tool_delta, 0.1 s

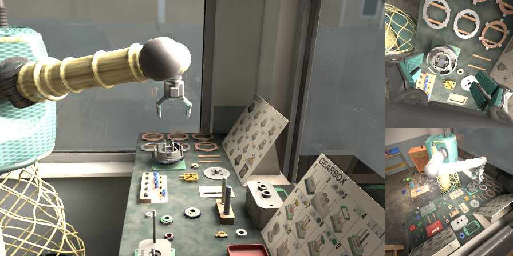R -67 432 1371, 0 100 -1, 99 1 10, 108. Base. Camera 640, 1 33 94, 100 -3 0

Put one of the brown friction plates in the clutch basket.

R521490510498497489466 B500500500
